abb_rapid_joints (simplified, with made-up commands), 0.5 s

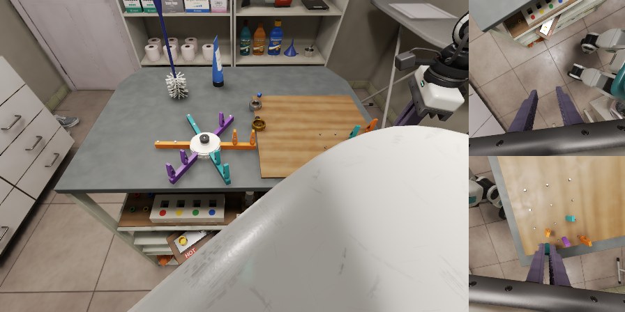R joints 92 133 -87 114 -89 94 134, 132 -597 74, 0 0 -100, 46 -89 0, 10. L joints 101 48 -78 120 107 -103 14, 359 180 178, 0 0 -100, -88 -48 0, 40. Torso joints 370. Base. Head -42 50. Camera 127 -52 454, 47 -43 -77, -67 -74 0
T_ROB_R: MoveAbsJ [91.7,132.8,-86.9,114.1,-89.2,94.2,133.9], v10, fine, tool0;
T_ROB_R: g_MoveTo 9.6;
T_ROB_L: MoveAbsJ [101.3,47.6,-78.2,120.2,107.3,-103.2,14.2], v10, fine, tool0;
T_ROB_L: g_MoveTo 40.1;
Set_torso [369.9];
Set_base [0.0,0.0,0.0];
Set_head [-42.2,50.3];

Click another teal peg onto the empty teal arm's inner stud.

T_ROB_R: MoveAbsJ [82.8,122.2,-71.5,117.3,-80.8,99.4,129.0], v200, fine, tool0;
T_ROB_R: g_MoveTo 0.0;
T_ROB_L: MoveAbsJ [102.4,47.0,-76.7,119.0,109.0,-104.9,14.3], v20, fine, tool0;
Set_torso [354.8];
Set_base [-0.2,0.0,0.0];
Set_head [-42.1,50.3];
